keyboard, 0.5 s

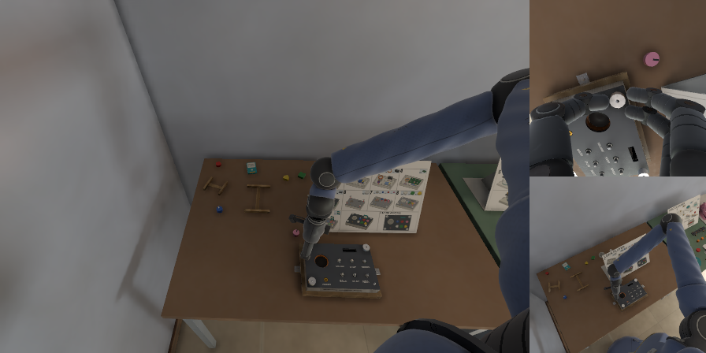R 160 862 444, 0 100 0, 39 0 92, 24, tips 0 -24 159, 15 22 160, -15 22 160. Base. Camera 924, 0 74 67, 100 0 0

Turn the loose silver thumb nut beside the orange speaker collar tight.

> f1 e1 x11 thumb 0 2 0 index 0 -8 0 middle 0 -8 0
